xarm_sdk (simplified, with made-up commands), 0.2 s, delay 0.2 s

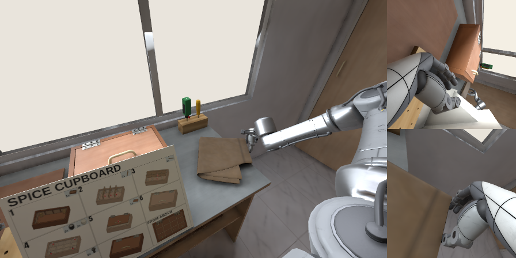R 579 -608 19, 0 0 -100, 79 -61 0, 56, tips 13 14 134, 25 87 136, 7 87 135, -11 44 71. L 542 387 136, -12 -94 32, -64 32 70, 24, tips 15 -30 134, 26 -70 135, 6 -70 136, -11 -44 71. Base. Head -26 35. Camera 133 -39 593, 73 -36 -58, -44 -90 0
right.set_servo_cartesian([579.2, -607.7, 19.0, 179.9, 0.0, 52.3])
right.set_gripper_position(459)
right.move_thumb(12.7, 14.5, 133.6)
right.move_index(25.1, 86.7, 135.5)
right.move_middle(6.9, 86.7, 135.3)
right.move_ring(-10.7, 43.7, 71.2)
left.set_servo_cartesian([542.4, 387.5, 135.5, 65.3, -39.9, 9.1])
left.set_gripper_position(199)
left.move_thumb(15.2, -29.9, 133.8)
left.move_index(26.1, -70.4, 135.5)
left.move_middle(6.5, -70.3, 135.6)
left.move_ring(-10.6, -43.7, 71.2)
base.move(0.0, 0.0, 0.0)
head.move(-26.0, 35.0)

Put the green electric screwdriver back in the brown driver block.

right.set_servo_cartesian([609.7, -587.4, 19.7, 180.1, 0.1, 60.8])
right.set_gripper_position(462)
right.move_thumb(12.7, 14.3, 133.5)
right.move_index(25.4, 86.9, 135.5)
right.move_middle(6.5, 87.0, 135.3)
right.move_ring(-10.7, 43.7, 71.3)
left.set_servo_cartesian([542.4, 387.3, 135.6, 65.3, -40.0, 9.0])
left.set_gripper_position(198)
left.move_thumb(14.9, -30.1, 133.8)
left.move_ring(-10.6, -43.7, 71.3)
